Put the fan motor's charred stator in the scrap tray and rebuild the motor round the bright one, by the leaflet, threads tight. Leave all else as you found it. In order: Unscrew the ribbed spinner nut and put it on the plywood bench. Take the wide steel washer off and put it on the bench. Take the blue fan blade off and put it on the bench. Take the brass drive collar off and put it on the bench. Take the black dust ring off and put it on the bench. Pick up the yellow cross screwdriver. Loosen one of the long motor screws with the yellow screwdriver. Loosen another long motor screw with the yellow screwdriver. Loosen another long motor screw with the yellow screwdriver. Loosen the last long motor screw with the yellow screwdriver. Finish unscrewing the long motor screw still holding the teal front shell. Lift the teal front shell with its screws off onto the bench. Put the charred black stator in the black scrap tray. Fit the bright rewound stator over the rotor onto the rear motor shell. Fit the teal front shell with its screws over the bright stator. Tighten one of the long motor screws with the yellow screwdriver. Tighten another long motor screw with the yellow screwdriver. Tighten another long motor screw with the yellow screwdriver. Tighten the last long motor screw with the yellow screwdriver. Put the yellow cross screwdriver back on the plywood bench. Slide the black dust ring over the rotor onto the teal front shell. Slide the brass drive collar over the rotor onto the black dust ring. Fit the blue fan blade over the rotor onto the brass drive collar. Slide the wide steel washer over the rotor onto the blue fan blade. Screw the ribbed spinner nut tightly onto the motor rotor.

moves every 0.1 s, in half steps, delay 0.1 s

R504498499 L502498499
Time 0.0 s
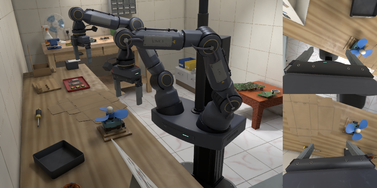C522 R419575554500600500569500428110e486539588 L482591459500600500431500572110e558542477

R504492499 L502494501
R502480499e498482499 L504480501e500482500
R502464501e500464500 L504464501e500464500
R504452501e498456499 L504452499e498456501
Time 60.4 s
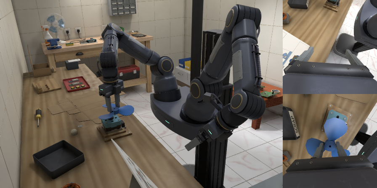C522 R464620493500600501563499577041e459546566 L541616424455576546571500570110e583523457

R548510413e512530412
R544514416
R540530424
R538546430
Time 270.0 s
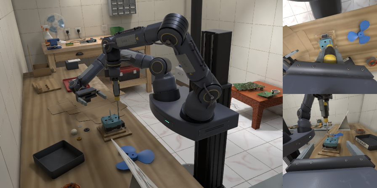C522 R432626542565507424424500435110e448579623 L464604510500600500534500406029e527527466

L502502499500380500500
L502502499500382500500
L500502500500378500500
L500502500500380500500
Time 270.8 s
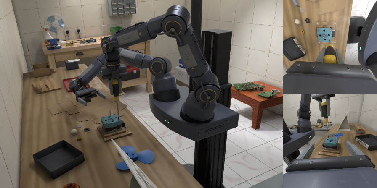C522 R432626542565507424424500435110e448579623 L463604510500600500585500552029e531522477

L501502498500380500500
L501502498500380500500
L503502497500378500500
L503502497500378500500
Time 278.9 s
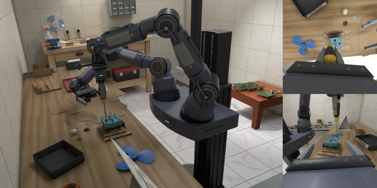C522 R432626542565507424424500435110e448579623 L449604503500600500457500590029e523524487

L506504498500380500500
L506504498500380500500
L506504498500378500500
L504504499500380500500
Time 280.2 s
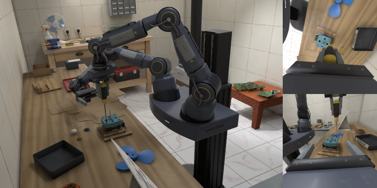C522 R432626542565507424424500435110e448579623 L450604503500600500426500432029e525522502

L504482499500506500500
L502480501501534502500
L502486501500568500500
L502494499500592500500
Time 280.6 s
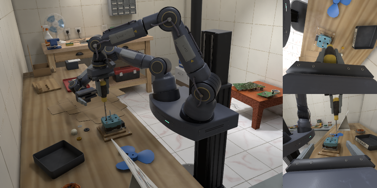C522 R432626542565507424424500435110e448579623 L450601503500600500416500446029e526522500

L501498498500606500500
L503498497500608500500
L504498499500610500500
L504498501500612500500
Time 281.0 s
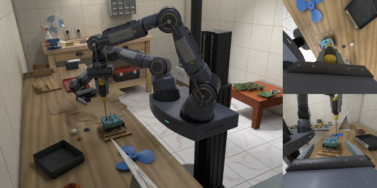C522 R432626542565507424424500435110e448579623 L450601503500600500401500510029e526522495

L504500499502612499500
L502500499502612499500
L502498499501610502500
L504498499501612502500
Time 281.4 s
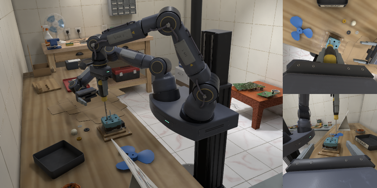C522 R432626542565507424424500435110e448579623 L450601503501600500441500581029e525523488

L504498499500612500500
L504500499500610500500
L502500499500612500500
L502500499500610500500
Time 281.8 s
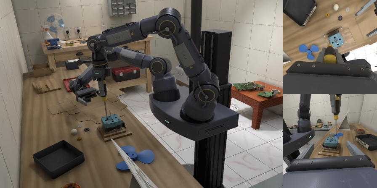C522 R432626542565507424424500435110e448579623 L450601503500600500531500595029e524525481

L502500499500610500500
L504498499501612502500
L504498499501612502500
L504498499500612500500
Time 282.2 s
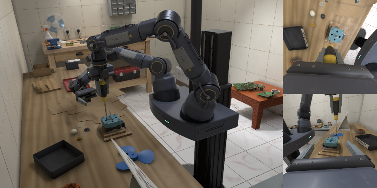C522 R432626542565507424424500435110e448579623 L450601503500600500590500543029e523527476

L502500499500612500500
L502500499501612502500
L504500499501612502500
L504498499500612500500
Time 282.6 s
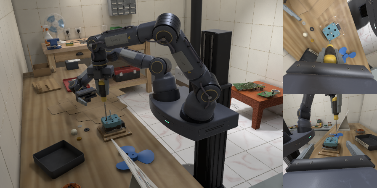C522 R432626542565507424424500435110e448579623 L450602503500600500596500471029e521529472

L504498499500612500500
L502500499500612500500
L502500499500612500500
L502500499500602500500
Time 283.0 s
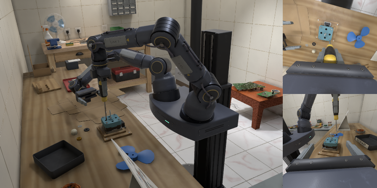C522 R432626542565507424424500435110e448579623 L450602503500600500533500406029e519533466

L504498499501590502500
L504498499501566502500
L504498499500540500500
L504500499500518500500
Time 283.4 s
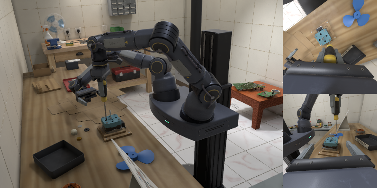C522 R432626542565507424424500435110e448579623 L450602503500600500476500403029e518535463

L502498499500506500500
hold
hold
hold
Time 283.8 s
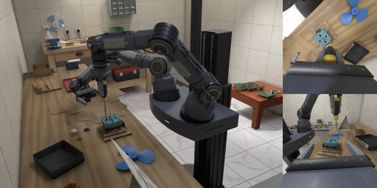C522 R432626542565507424424500435110e448579623 L450602503500600500471500404029e518535463

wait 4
L504504499
L504512501
L504514499
L502512499500494500500
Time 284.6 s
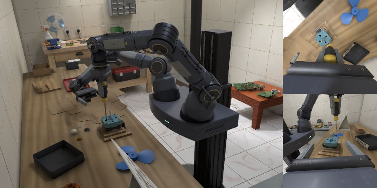C522 R432626542565507424424500435110e448579623 L450603503500600500471500404029e518535463

L502506499500454500500
L502504501502414499500
L502504501502392499500
L502504501500388500500
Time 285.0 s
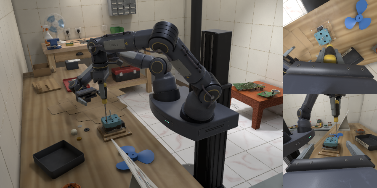C522 R432626542565507424424500435110e448579623 L450604503500600500513500401029e518533466

L502504501500388500500
L502504501500388500500
L502504501500386500500
L502504501500388500500
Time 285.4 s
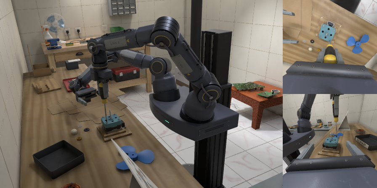C522 R432626542565507424424500435110e448579623 L450604504500600500581500442029e520530471

L502504499502388499500
L502504499502396499500
L502504499502436499500
L502504499500476500500
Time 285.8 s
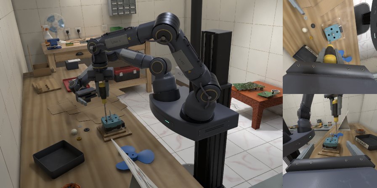C522 R432626542565507424424500435110e448579623 L450604504500600500599500514029e521528475

hold
hold
R510496489510502508496 L504488499
R517492477521504517500 L504468499
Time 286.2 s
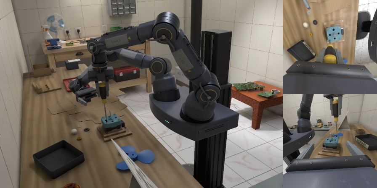C522 R432626541565508424424500435110e448577623 L450604504500600500598500519029e521527476

R529486461539508531500 L504438499
R538484449557512543500 L508422498
R545484443569514550500 L529430484
R545488443573514551500e576354425 L550452469
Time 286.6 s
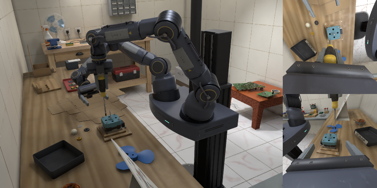C522 R438624532553548430420501440106e459548616 L451591503500600500598500519029e526525475

R540494446568514546500e568390418 L567476456
R537498451564514541500e556420413 L574490452
R537500453563512537500e545440404 L580496450
R538500455561512536500e535458394 L582496450
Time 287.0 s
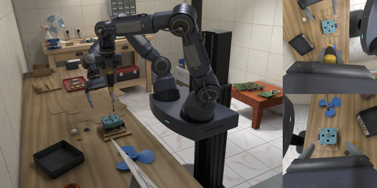C522 R447623521524589462414502449106e471530597 L465587494499600500598501519029e542519470

R537500457558512533500 L585496445
R527498468544510526500 L587496444
R517496479529506517500 L580496450
L559496466
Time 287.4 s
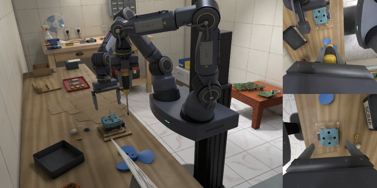C522 R453623514503600494411501455106e476526581 L481586484499600500598501519029e557517468

L536496480
R501500502500500500500
L504498499
hold
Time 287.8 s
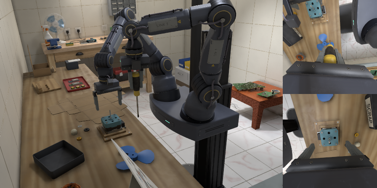C522 R453623513500600500410500456106e476526577 L489586478500600500598500519029e566516468

hold
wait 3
R503500503 L501498504
R501502504 L499498504
R501500504
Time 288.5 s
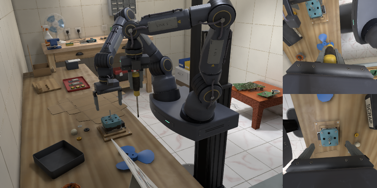C522 R454623513500600500410500456106e476526577 L489586478500600500598500519029e566516468

hold
hold
R502514501
R502532501
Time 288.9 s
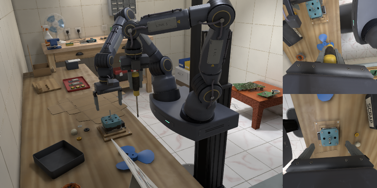C522 R453624513500600500410500456106e476526577 L489586479500600500598500519029e566516468

R503554503
R501566504
R503564503
R502554501
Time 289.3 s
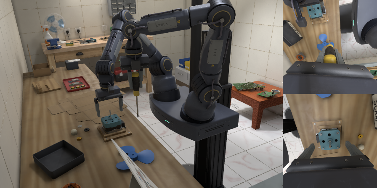C522 R454636514500600500410500456106e472529572 L489586479500600500598500519029e566516468

R502542501
R502530501
R501514502
hold
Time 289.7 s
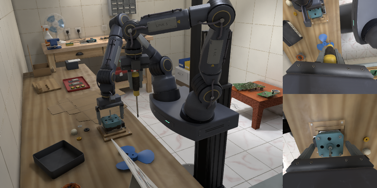C522 R454644514500600500410500456106e470532569 L489586479500600500598500519029e566516468

hold
R502498501500500500460
R502498501500500500460
R502498501500500500460
hold
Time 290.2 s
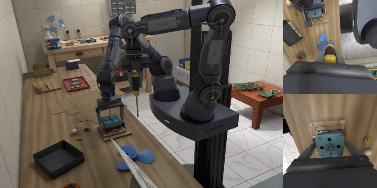C522 R454644514500600500410500456098e470532569 L489586479500600500598500519029e566516468

R502498499500500500460
R502500501500500500460
R502500501500500500490
R502500501500500500490
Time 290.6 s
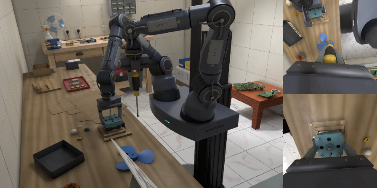C522 R454644514500600500410500456084e470532569 L489586479500600500598500519029e566516468

R502500501500500500490
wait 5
R501496502
R501492502
R502490501 L502498501
R502490501
hold
